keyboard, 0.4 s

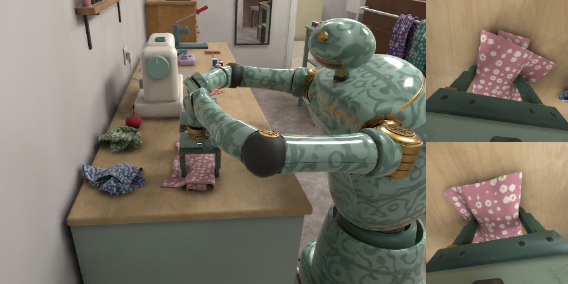R -48 539 1011, 0 100 0, 100 0 5, 86. L -37 538 860, -1 100 0, -100 -1 -4, 86. Base. Camera 686, 0 46 89, 100 0 0

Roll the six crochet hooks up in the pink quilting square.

R> f1 x8 L> a1 x8
